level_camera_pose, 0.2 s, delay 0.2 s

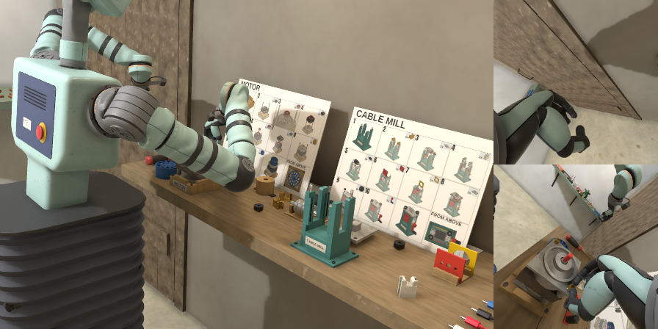R -79 485 1599, 1 100 -2, -55 2 84, 1, tips 14 28 90, 15 47 92, 5 38 53. L -339 460 1935, 0 100 0, 13 0 -99, 9, tips 15 -24 91, 14 -55 92, 5 -36 62. Base. Camera 612, 2 32 95, 100 -6 0
R480621650501600498445502584001t500500500i500500500m500500500 L415615734500600500513500401009t500500500i500500500m500500500 B500500500

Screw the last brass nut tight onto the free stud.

R481622650500600500483500599000t501503499i501495498m500500501
